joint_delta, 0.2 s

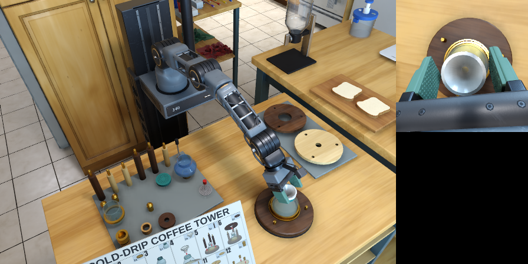R joints -1 73 35 16 39 154, 803 49 986, 54 18 -82, 31 -95 -1, 69. Torso joints 592. Base. Camera 1201 -455 1837, -65 32 -69, 50 86 -7

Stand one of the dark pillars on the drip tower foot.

R501477512497511503500 B500500500
